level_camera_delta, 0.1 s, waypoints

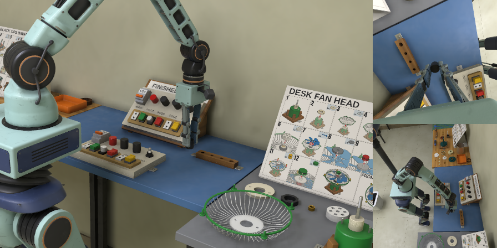R 42 603 1482, 0 100 0, -63 0 -78, 24. Base. Camera 704, 2 35 94, 100 -5 0

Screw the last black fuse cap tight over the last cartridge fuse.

R481499504501468500476 B500500500
